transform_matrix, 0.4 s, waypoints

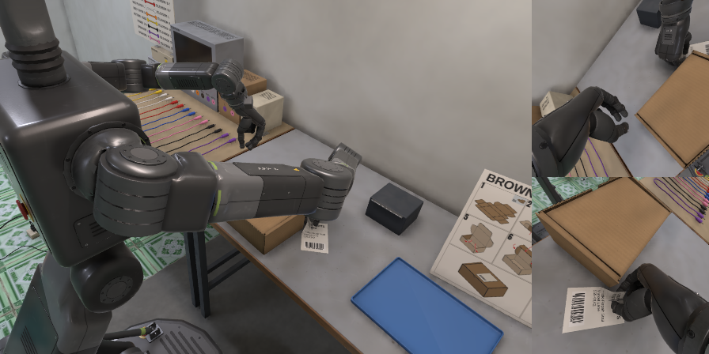R 522 -152 819, -11 -33 -94, -19 93 -31, 6, tips 15 31 124, 16 61 125, 6 43 74, -10 40 66, -21 39 60. L 483 100 973, -25 7 -97, -94 24 26, 8, tips 15 -35 124, 24 -58 125, 6 -58 125, -10 -41 66, -21 -39 60. Base. Camera -112 -578 1555, 56 55 -61, 73 -68 6
right matrix: -0.975 -0.192 -0.110 0.522 -0.146 0.931 -0.335 -0.152 0.167 -0.310 -0.936 0.819; gripper: 0.006; thumb: 0.015 0.031 0.124; index: 0.016 0.061 0.125; middle: 0.006 0.043 0.074; ring: -0.010 0.040 0.066; little: -0.021 0.039 0.060
left matrix: -0.254 -0.935 -0.247 0.483 -0.967 0.245 0.070 0.100 -0.005 0.256 -0.967 0.973; gripper: 0.008; thumb: 0.015 -0.035 0.124; index: 0.024 -0.058 0.125; middle: 0.006 -0.058 0.125; ring: -0.010 -0.041 0.066; little: -0.021 -0.039 0.060
base: 0.000 0.000 0.000

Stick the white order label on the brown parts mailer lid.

right matrix: -0.975 -0.192 -0.110 0.521 -0.145 0.931 -0.335 -0.148 0.167 -0.310 -0.936 0.818; gripper: 0.000; thumb: 0.015 0.037 0.124; index: 0.017 0.053 0.126; middle: 0.006 0.044 0.074
left index: 0.024 -0.059 0.125; ring: -0.010 -0.041 0.067
